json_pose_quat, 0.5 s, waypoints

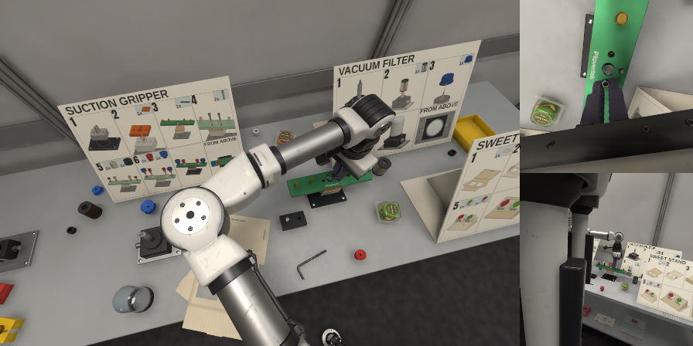R 571 -356 97, 0 1 -100, 100 -1 0, 8. Base. Camera 445 -16 655, 41 -27 -87, -60 -80 -4
{"arm": {"position": [0.571, -0.356, 0.097], "rotation": [0.000, -0.710, -0.704, -0.003], "gripper": 0.008}, "base": [0.000, 0.000, 0.000]}

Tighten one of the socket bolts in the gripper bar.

{"arm": {"position": [0.566, -0.353, 0.096], "rotation": [0.003, -0.982, -0.190, -0.002], "gripper": 0.000}}
